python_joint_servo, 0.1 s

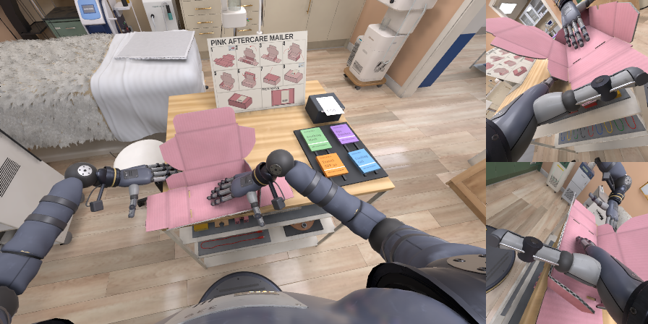R joints 22 28 -44 109 56 -75 -38, 398 -53 866, 3 -4 -100, 7 100 -4, 96, tips 122 2 32, 27 146 94, 4 160 94, -18 147 95, -40 123 85. L joints 19 43 -25 83 92 -66 -73, 494 254 850, 6 -18 -98, -27 94 -19, 96, tips 122 -1 31, 27 -144 96, 4 -153 102, -18 -145 98, -39 -123 85. Torso joints 780. Base. Head -8 54. Camera 118 -12 1482, 58 -8 -81, -14 -99 0
right.servo_j([0.378, 0.496, -0.765, 1.903, 0.979, -1.304, -0.668])
right.gripper.move(0.096)
right.move_thumb(0.122, 0.002, 0.032)
right.move_index(0.027, 0.146, 0.094)
right.move_middle(0.004, 0.160, 0.094)
right.move_ring(-0.018, 0.147, 0.095)
right.move_little(-0.040, 0.123, 0.085)
left.servo_j([0.331, 0.757, -0.433, 1.446, 1.603, -1.159, -1.269])
left.gripper.move(0.096)
left.move_thumb(0.122, -0.001, 0.031)
left.move_index(0.027, -0.144, 0.096)
left.move_middle(0.004, -0.153, 0.102)
left.move_ring(-0.018, -0.145, 0.098)
left.move_little(-0.039, -0.123, 0.085)
torso.move(0.780)
base.move(0.000, 0.000, 0.000)
head.move(-0.141, 0.944)

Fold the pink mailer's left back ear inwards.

right.servo_j([0.417, 0.459, -0.824, 1.856, 0.907, -1.385, -0.615])
right.move_thumb(0.122, 0.001, 0.031)
right.move_index(0.026, 0.138, 0.103)
right.move_middle(0.003, 0.149, 0.107)
right.move_ring(-0.017, 0.136, 0.106)
right.move_little(-0.039, 0.123, 0.085)
left.servo_j([0.338, 0.754, -0.434, 1.434, 1.607, -1.165, -1.276])
left.move_index(0.027, -0.143, 0.097)
torso.move(0.778)
